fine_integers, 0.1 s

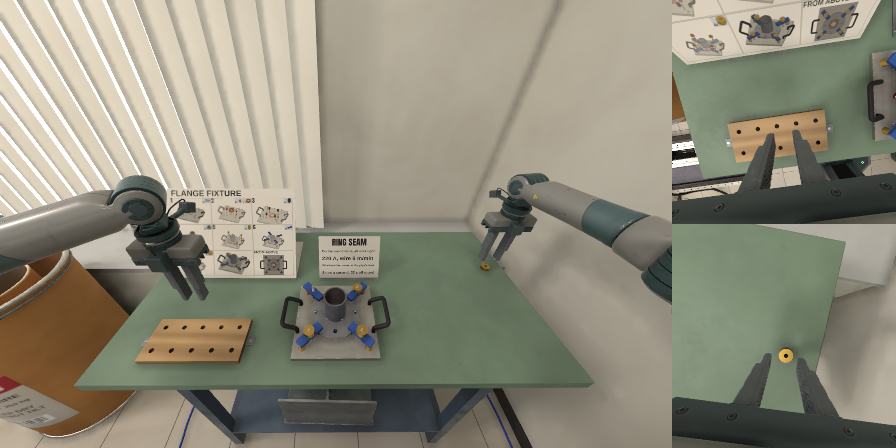R 701 -524 215, -1 0 -100, 3 -100 0, 41. L 486 341 296, 0 0 -100, 0 -100 0, 29. Base. Head 0 35. Camera 144 0 748, 81 0 -58, 0 -100 0
70068,-52420,21468,-31367,-485,110,4132,48555,34104,29606,-31383,6,-2,2870,0,0,0,4,6185

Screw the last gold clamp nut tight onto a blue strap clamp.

70181,-52650,20441,-31436,-638,-8,4132,48540,34119,29610,-31392,7,-1,2870,2,-10,-1,6,6185
